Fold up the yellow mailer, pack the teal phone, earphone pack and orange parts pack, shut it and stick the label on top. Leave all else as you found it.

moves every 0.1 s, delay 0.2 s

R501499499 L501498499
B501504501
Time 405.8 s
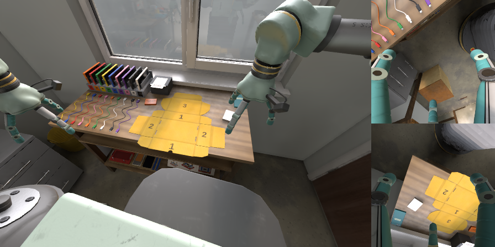C549 R549578326500600500404500527142t500418647i571541647m429541647e607519287 L388586322500600500596500474142t500582647i571459647m429459647e362536257 E516548

B504515504
L499500499 B509530508
B513543512
B515552514
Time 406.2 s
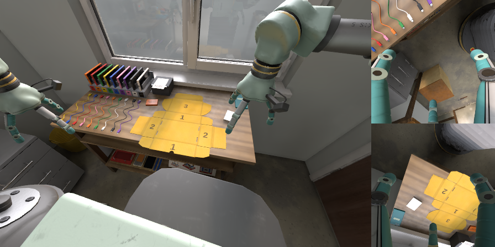C548 R548578326499600500404500527142t500418647i571541647m429541647e606520287 L387585322499600500596501474142t500582647i571459647m429459647e361536258 E516548

B515556515
L500498498 B515555514
B513548513
B510536510
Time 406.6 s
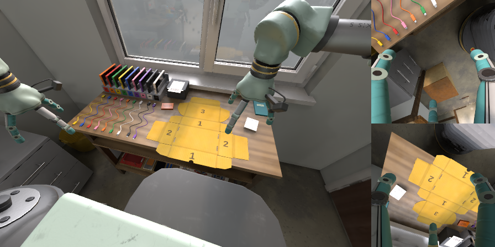C549 R549579326500600499404501527142t500418647i571541647m429541647e610519285 L388587321500600499596499474142t500582647i571459647m429459647e365536255 E516548

B506522506
hold
hold
hold
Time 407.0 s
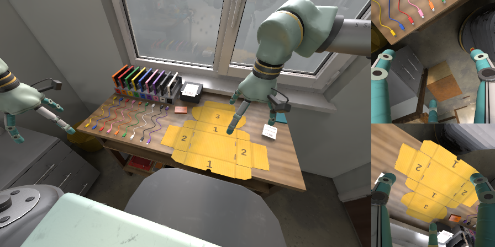C549 R550578325501600499404501527142t500418647i571541647m429541647e610519285 L389586321501600500596499474142t500582647i571459647m429459647e364536255 E516548

hold
hold
hold
hold
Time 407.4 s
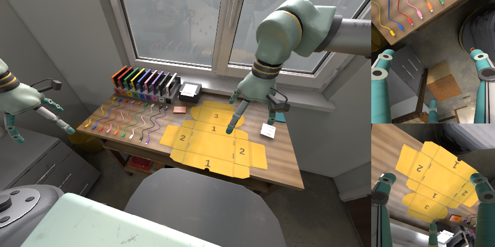C548 R548578326500600500404500527142t500418647i571541647m429541647e607520287 L387586322500600500596500474142t500582647i571459647m429459647e361536257 E516548

hold
hold
hold
hold
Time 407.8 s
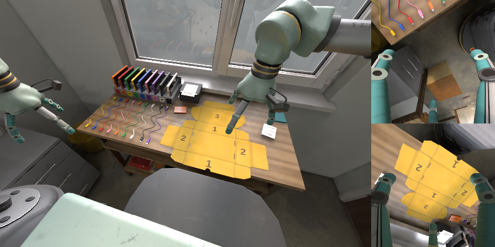C549 R549578326500600500404500527142t500418647i571541647m429541647e607519287 L388586321500600500596500474142t500582647i571459647m429459647e362536257 E516548

hold
E495500
E476501
E451502
